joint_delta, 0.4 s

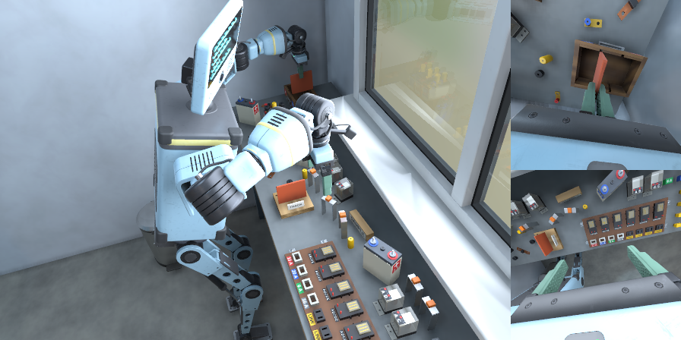R joints 22 126 21 114 133 -95 32, 329 -374 388, 0 0 -100, 0 -100 0, 110. L joints 118 52 -106 42 -80 88 -11, 567 581 162, 1 0 -100, 1 100 0, 5. Torso joints 466. Base. Camera 97 -1125 1113, 7 76 -65, 96 -22 -15

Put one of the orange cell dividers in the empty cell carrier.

R499500500500500500500500 L475510500525497471515495 B500500500
